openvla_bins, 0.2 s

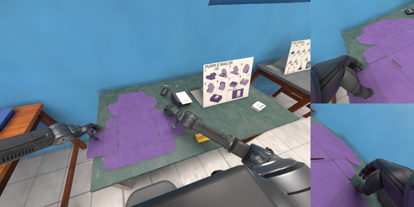R 82 64 717, -24 29 93, -45 -88 16, 21, tips 13 25 104, 18 59 105, 3 58 105, -11 59 102, -23 61 92. L -332 179 604, 40 67 62, 26 57 -78, 58, tips 13 -4 104, 18 -74 106, 3 -75 106, -9 -80 102, -23 -76 91. Base. Camera 1372, 0 -67 -74

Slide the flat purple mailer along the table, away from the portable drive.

128 128 127 128 128 128 106 128 126 128 128 128 128 128 128 128 128 128 128 128 128 128 128 128 127 128 128 128 182 128 128 128 128 128 128 128 128 128 128 129 128 128 128 128 87 126 129
